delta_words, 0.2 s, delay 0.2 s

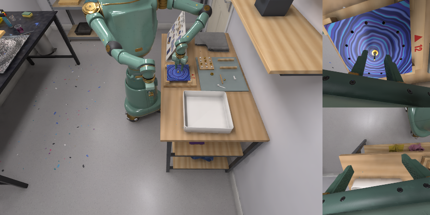R -77 784 659, 0 100 0, -17 0 99, 110. L 124 907 1015, 0 100 1, 88 1 -47, 38. Base. Camera 1797, -1 82 58, 100 2 0

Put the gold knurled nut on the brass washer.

R right 0 L right 84 up 23 away 12 ccw 22 B500500500
